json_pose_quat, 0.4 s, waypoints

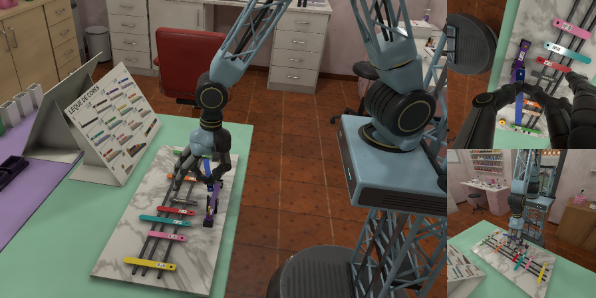R 556 132 121, 1 0 -100, 96 28 0, 0, tips 0 -10 176, 30 94 176, 0 8 178, -30 95 176. Camera 421 944 778, 10 -82 -56, -99 -15 5
{"arm": {"position": [0.556, 0.132, 0.121], "rotation": [0.002, 0.600, 0.800, 0.002], "gripper": 0.000, "thumb": [0.000, -0.010, 0.176], "index": [0.030, 0.094, 0.176], "middle": [0.000, 0.008, 0.178], "ring": [-0.030, 0.095, 0.176]}}

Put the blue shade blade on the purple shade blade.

{"arm": {"position": [0.543, 0.173, 0.120], "rotation": [0.001, 0.701, 0.713, 0.006], "thumb": [0.000, 0.008, 0.166], "middle": [0.000, -0.021, 0.162]}}
